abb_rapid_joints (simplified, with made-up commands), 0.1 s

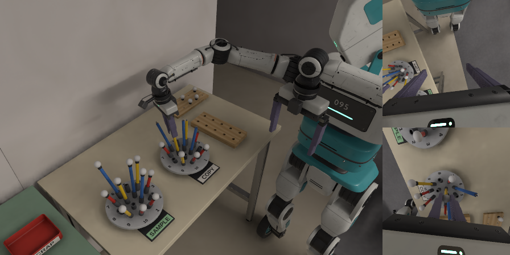R joints 108 55 -114 60 -71 95 12, 500 -466 168, -13 10 -99, -17 -98 -8, 23. L joints 128 7 -93 83 -52 96 -102, 372 -29 356, 0 0 -100, 0 100 0, 128. Torso joints 394. Base. Camera 1049 285 988, -50 -57 -65, -75 66 0
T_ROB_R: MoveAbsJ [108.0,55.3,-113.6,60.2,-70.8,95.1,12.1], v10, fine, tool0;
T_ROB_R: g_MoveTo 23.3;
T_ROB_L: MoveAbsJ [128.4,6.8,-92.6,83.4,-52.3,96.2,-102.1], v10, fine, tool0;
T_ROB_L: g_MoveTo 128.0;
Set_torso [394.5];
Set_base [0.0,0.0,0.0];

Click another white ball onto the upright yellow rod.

T_ROB_R: MoveAbsJ [107.8,55.3,-113.7,60.3,-70.9,95.0,12.2], v10, fine, tool0;
T_ROB_R: g_MoveTo 0.0;
Set_base [-0.1,0.0,0.0];
